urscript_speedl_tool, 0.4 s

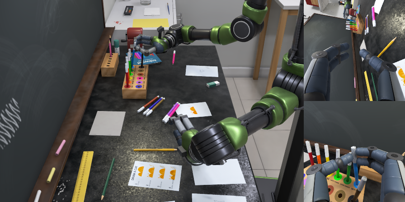R -86 578 1347, -96 -5 -27, -25 -22 94, 4, tips 0 -11 129, 12 11 130, -12 10 130. L 62 590 782, -33 15 93, 12 99 -12, 22, tips 0 20 146, 12 -19 147, -12 -18 146. Base. Camera 734, -1 54 84, 100 2 0

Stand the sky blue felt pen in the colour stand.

speedl(in_tool([-0.012, 0.004, 0.003, 0.00, 0.00, 0.00]), a=5) # right
rq_move(254) # right
set_thumb([0.000, 0.000, 0.000]) # right
set_index([0.000, 0.000, 0.000]) # right
set_middle([0.000, 0.000, 0.000]) # right
speedl(in_tool([0.000, 0.000, 0.000, 0.00, 0.00, 0.00]), a=5) # left
rq_move(211) # left
set_thumb([0.000, 0.000, 0.000]) # left
set_index([0.000, 0.000, 0.000]) # left
set_middle([0.000, 0.000, 0.000]) # left
set_base([0.000, 0.000, 0.000])
